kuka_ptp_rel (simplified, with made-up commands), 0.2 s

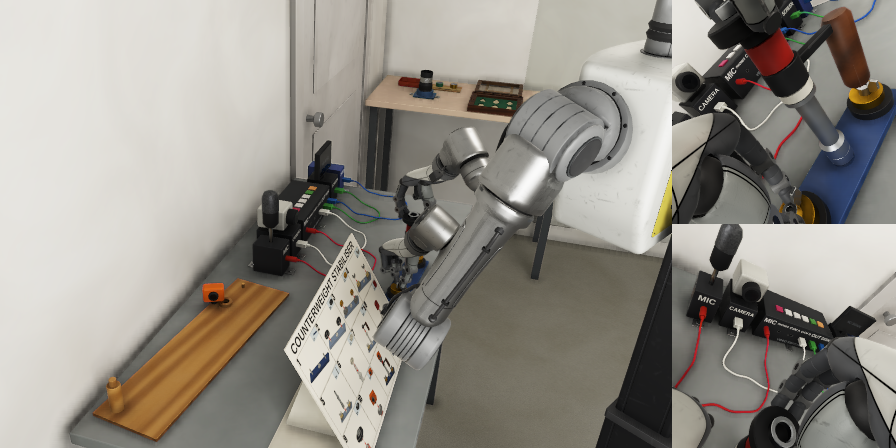R joints 36 23 -66 118 5 -99 78, 521 -8 1009, 1 0 -100, 100 2 1, 43, tips 13 19 134, 26 78 135, 7 78 135, -11 47 60. L joints 15 24 -62 108 -10 -76 68, 486 62 871, 0 -1 -100, -100 6 0, 2, tips 16 -37 135, 20 -62 136, 7 -48 68, -11 -46 60. Torso joints 911. Base. Camera -338 1028 1703, 65 -59 -48, -66 -75 3

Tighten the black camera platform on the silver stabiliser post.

R: PTP_REL {A1 0.12, A2 0.57, A3 -0.06, A4 0.05, A5 0.54, A6 1.29, A7 -0.68}
R: GRIP(43.3)
R: SET_thumb({thumb_x 0.0, thumb_y -10.2, thumb_z 2.0})
R: SET_index({index_x 1.2, index_y 7.7, index_z 1.5})
R: SET_middle({middle_x 0.0, middle_y 7.5, middle_z 2.0})
L: PTP_REL {A1 -0.03, A2 0.00, A3 -0.01, A4 -0.14, A5 -0.03, A6 0.15, A7 0.04}
L: GRIP(0.0)
SET_torso({t1 0.8})
